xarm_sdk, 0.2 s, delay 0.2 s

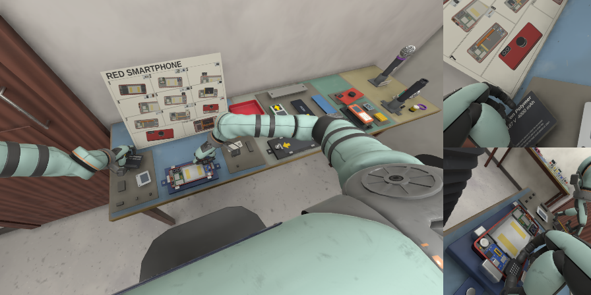R 378 -73 19, 0 -2 -100, 1 100 -2, 12, tips 15 23 90, 15 56 91, 6 38 54. L 480 200 16, -1 -1 -100, -92 39 0, 40, tips 13 -3 98, 13 -75 99, 6 -37 62. Base. Head -20 54. Camera 93 -25 584, 49 -20 -85, -34 -94 2
right.set_servo_cartesian([378.5, -72.9, 18.9, -179.0, 0.1, 179.4])
right.set_gripper_position(123)
right.move_thumb(14.6, 22.7, 90.3)
right.move_index(14.8, 56.2, 91.1)
right.move_middle(5.6, 37.8, 53.7)
left.set_servo_cartesian([480.1, 199.5, 15.8, 179.9, -0.4, -113.2])
left.set_gripper_position(424)
left.move_thumb(12.7, -3.3, 98.2)
left.move_index(12.5, -75.5, 98.9)
left.move_middle(5.6, -36.7, 62.0)
base.move(0.0, 0.0, 0.0)
head.move(-20.1, 54.5)

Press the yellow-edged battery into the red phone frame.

right.set_servo_cartesian([378.4, -72.7, 18.7, -179.0, 0.1, 179.4])
right.set_gripper_position(155)
right.move_thumb(14.6, 20.7, 90.3)
right.move_index(14.7, 58.4, 91.3)
right.move_middle(5.6, 37.8, 54.7)
left.set_servo_cartesian([479.8, 199.1, 13.5, 179.9, -0.5, -113.2])
left.set_gripper_position(233)
left.move_thumb(12.5, -9.3, 98.2)
left.move_index(13.3, -69.6, 98.3)
left.move_middle(5.6, -36.7, 60.0)
base.move(0.2, 0.0, 0.0)
